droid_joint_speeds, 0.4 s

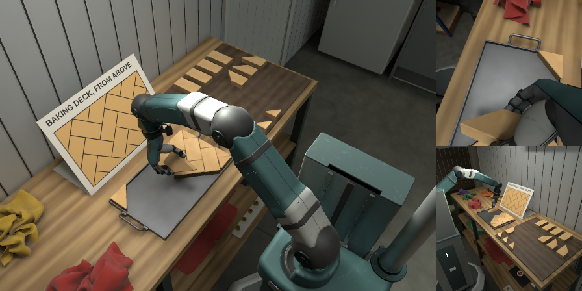R joints 95 47 73 75 -69, -14 -508 100, -52 47 -71, 73 -19 -66, 48, tips 15 14 124, 21 77 125, 4 77 125. Torso joints 639. Base. Camera 559 50 1114, -54 -37 -76, -59 81 3

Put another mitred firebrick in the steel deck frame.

[-0.02, 0.24, -0.15, 0.68, -1.34, 0.65, 0.000, 0.000, 0.000, 0.000, 0.000, 0.000, 0.000, 0.000, 0.000, 0.000, 0.000, 0.000, 0.000]
